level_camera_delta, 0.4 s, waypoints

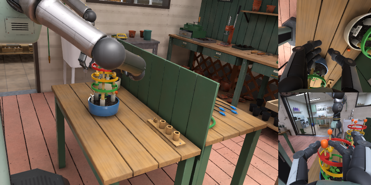R -146 313 1173, -70 0 71, 71 0 70, 17, tips 0 -19 145, 23 78 145, 0 16 147, -23 78 145. L -296 439 1461, -3 100 -1, 73 3 68, 17, tips 0 18 145, 23 -17 146, 0 -17 147, -23 -17 146. Base. Camera 1363, 4 38 93, 100 -10 0

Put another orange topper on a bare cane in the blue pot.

R500500500500500500503t500498500i500500500m500501499r500500500 L500500500500500500501t500500500i500500500m500501500r500500500 B500500500
